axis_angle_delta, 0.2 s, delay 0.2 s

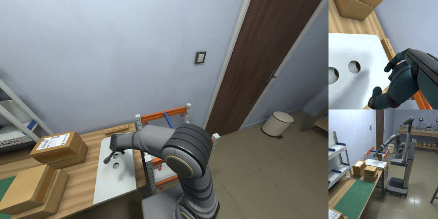R 425 254 146, 5 -10 -99, 91 41 0, 22, tips 13 15 90, 14 63 91, 5 37 62. Base. Camera 20 131 711, 73 -26 -63, -33 -94 0

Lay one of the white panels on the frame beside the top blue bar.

position: -0.8 3.5 -2.8; rotation: 0.46 -0.07 -0.89 20.2; gripper: 2.2; thumb: 0.0 0.0 0.0; index: 0.0 0.0 0.0; middle: -0.1 0.0 0.0
base: 0.0 0.0 0.0
